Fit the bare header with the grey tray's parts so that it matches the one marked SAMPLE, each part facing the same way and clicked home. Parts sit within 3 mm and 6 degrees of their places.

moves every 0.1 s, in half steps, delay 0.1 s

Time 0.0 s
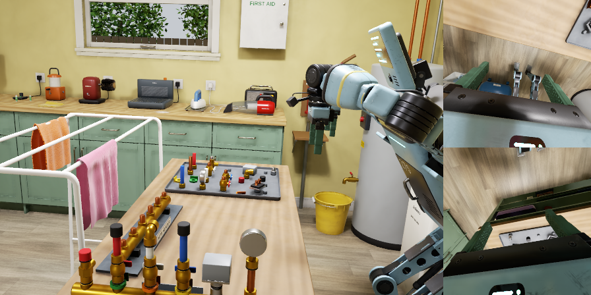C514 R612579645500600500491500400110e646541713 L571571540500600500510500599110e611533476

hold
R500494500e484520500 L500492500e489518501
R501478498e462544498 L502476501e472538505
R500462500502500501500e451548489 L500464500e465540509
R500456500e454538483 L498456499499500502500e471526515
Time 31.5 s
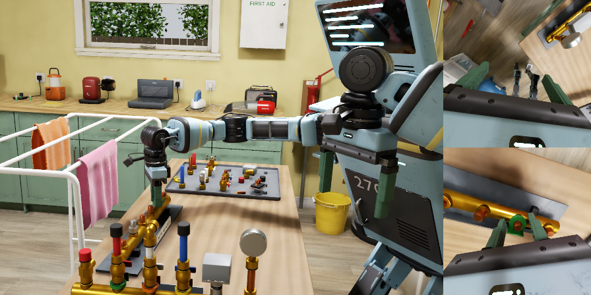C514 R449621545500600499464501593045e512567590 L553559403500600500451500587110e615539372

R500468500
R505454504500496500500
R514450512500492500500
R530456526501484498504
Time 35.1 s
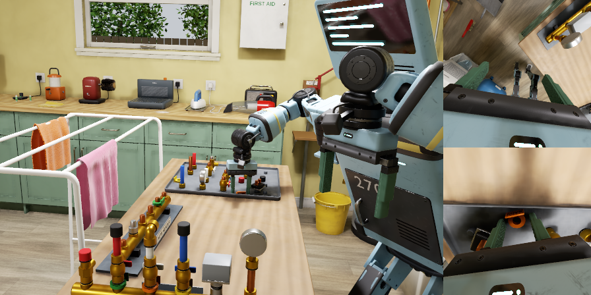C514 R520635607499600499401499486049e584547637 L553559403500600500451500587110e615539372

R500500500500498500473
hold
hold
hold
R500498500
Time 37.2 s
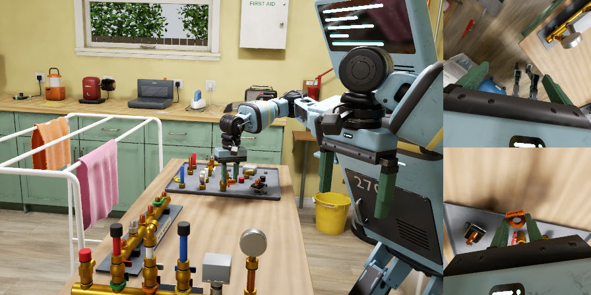C514 R505618591500600500408500461033e565551635 L553559403500600500451500587110e615539372

R430482425500466503500e403528465
R430484425500464503500
R430484425500464500500
R432486426500466500500
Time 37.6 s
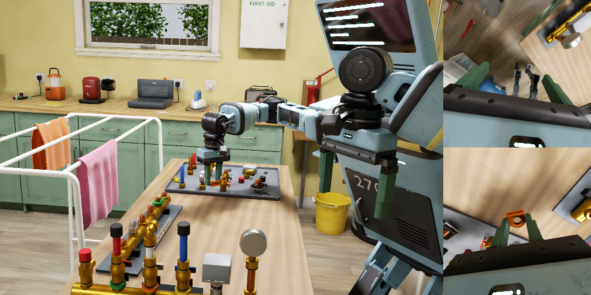C514 R490614574499600499422499437033e544557626 L553559403500600500451500587110e615538372

R430488425500466500500
R430488425500466500500
R431488424500466503500
R431490424500466503500
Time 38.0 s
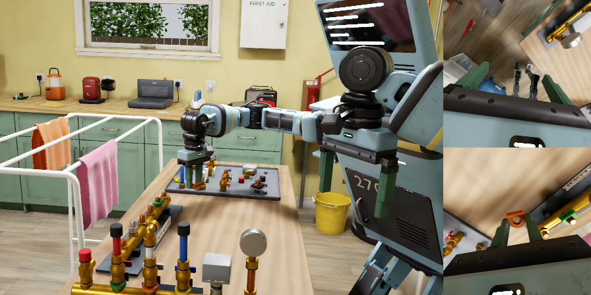C514 R474611558500600499441500419033e526561612 L553559403500600500451500587110e615538372

R430492425500464500500
R429494424500464500500
R430498425500466503500
R435504432500468503500
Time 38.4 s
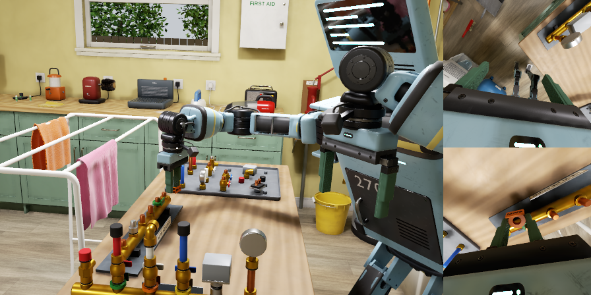C514 R459610541501600499465499406033e513563592 L553559403500600500451500587110e615538372

R444510440499472502500
R459518456500480503500
R474522475502488501500
R487514491
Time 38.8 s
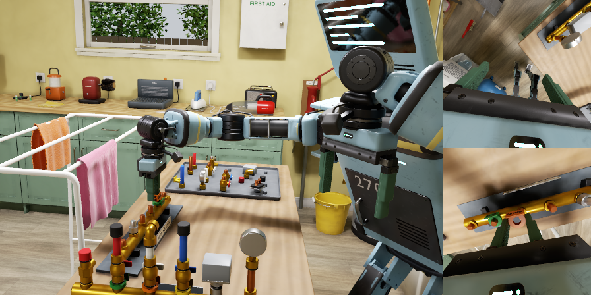C514 R448612529500600499483499401033e507564578 L553559403500600500451500587110e615538372

hold
R502502501499500502500
hold
R500500500500500500500
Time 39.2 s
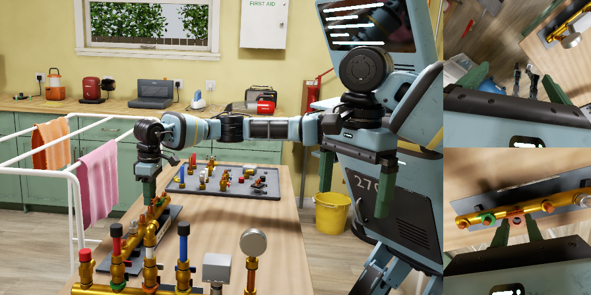C514 R447614528500600499485499401033e507565578 L553559403500600500451500587110e615538372

hold
R500504500
R500510500
R500514500
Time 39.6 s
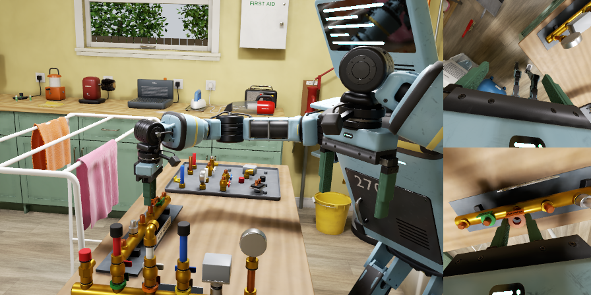C514 R447614528500600499485499401033e507565577 L553559403500600500451500587110e615538372

R500514500
R500516500
R500520500
R500520500
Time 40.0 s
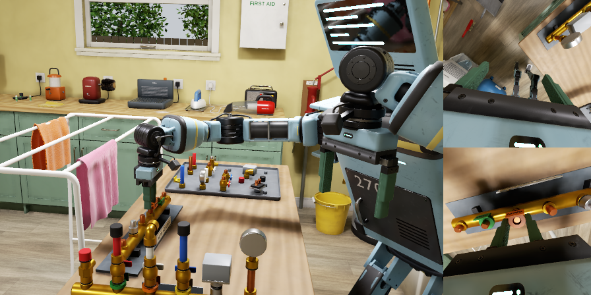C514 R447618528500600499485499401033e507567577 L553559403500600500451500587110e615538372

R500518500
R500514500
R500508500
R500504500
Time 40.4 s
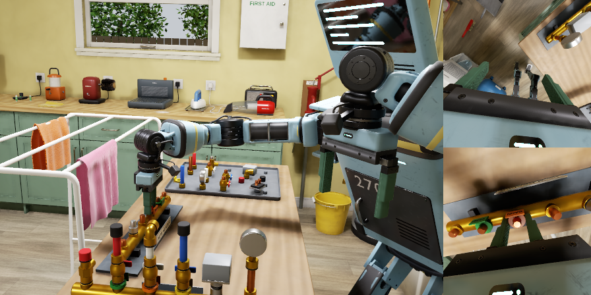C514 R447621528500600499485499401033e508568577 L553559403500600500451500587110e615538372

hold
hold
R500500500
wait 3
R500500500500500500512
hold
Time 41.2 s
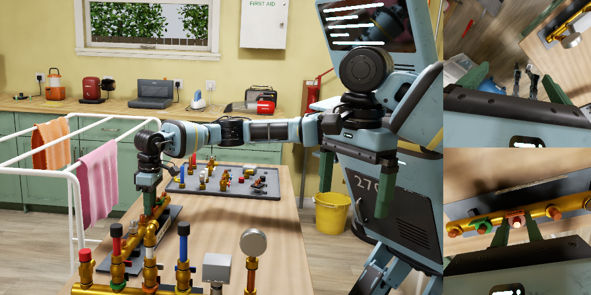C514 R447621528500600499485499401034e508568577 L553559403500600500451500587110e615538372

hold
hold
R500494500
R500476500
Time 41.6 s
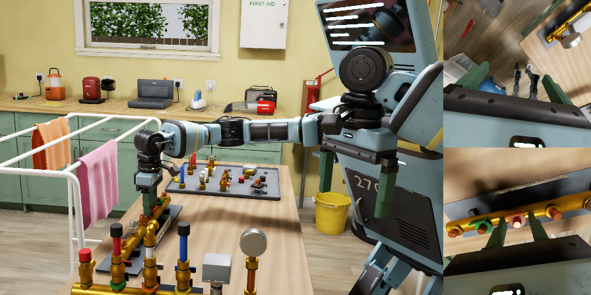C514 R447621528500600499485499401045e508568577 L553559403500600500451500587110e615538372

R500462506500506500500
R501464520500518500500
R504474535500528500500
R503480542500532500500
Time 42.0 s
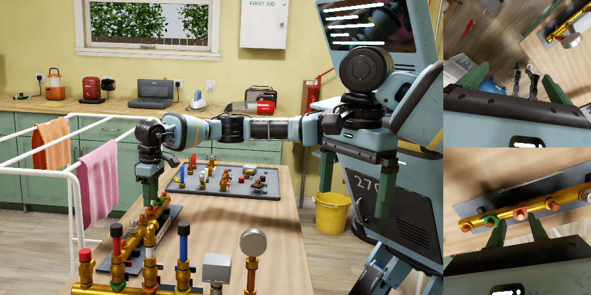C514 R448613532500600499473499404045e508565581 L553559403500600500451500587110e615538372

R504482544500536500504
R504484544500538500500
R503488545500536500500
R504488544500536500500
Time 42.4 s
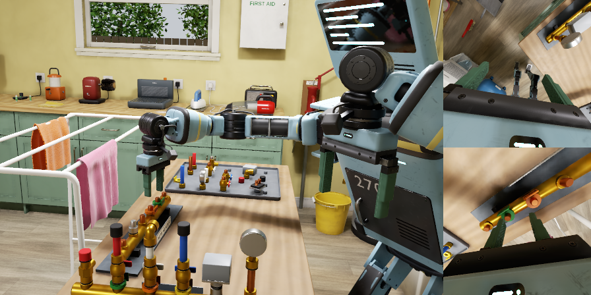C514 R448610542499600499447499415049e511564588 L553559403500600500451500587110e615538372

R506488545500536500500
R504488546500536500500
R504490544500536500500
R504490544501536498500
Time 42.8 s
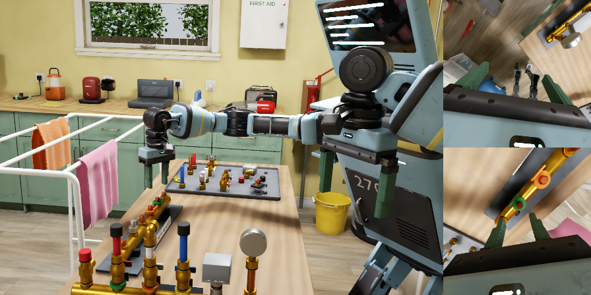C514 R450607552499600499426499433049e514563594 L553559403500600500451500587110e615538372

R503490545501536498500
R503490545500538500500
R506490545500538500500
R506490545500536500500
